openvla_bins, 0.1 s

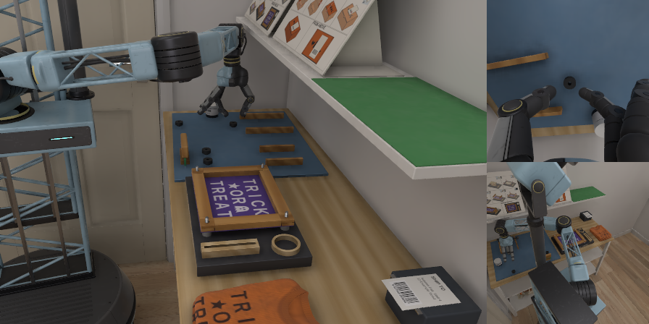R -35 -191 1605, 3 89 46, -100 -1 8, 42, tips 0 -34 176, 30 122 160, 0 31 178, -30 122 159. Base. Camera 621, 4 -89 -45

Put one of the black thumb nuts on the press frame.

128 129 128 128 128 128 69 128 128 128 128 128 128 128 128 128 128 128 128 128 128 128
